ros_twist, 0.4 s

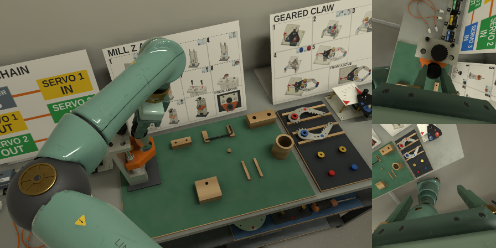R 423 -198 426, 0 0 -100, 0 -100 0, 110. L 496 451 227, -9 41 -91, 98 21 0, 31. Base. Camera 137 304 737, 58 5 -82, -2 -100 -7

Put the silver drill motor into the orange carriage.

right_twist: {linear: {x: 0.000, y: 0.000, z: 0.000}, angular: {x: 0.00, y: 0.00, z: 0.00}}
right_gripper: {position: 0.110}
left_twist: {linear: {x: -0.001, y: 0.000, z: -0.077}, angular: {x: 0.00, y: 0.00, z: 0.00}}
left_gripper: {position: 0.000}
cmd_vel: {linear: {x: 0.000, y: 0.000}, angular: {z: 0.000}}
